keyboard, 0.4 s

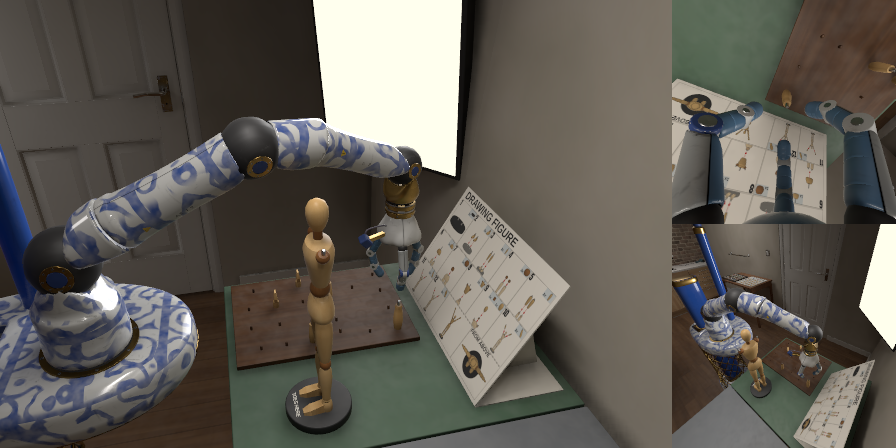R 117 657 946, -1 100 -1, -11 1 99, 56, tips 0 -36 147, 31 18 147, -31 18 147. Base. Camera 828, -1 49 87, 100 2 0

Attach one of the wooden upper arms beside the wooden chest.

> d7 f50 w11
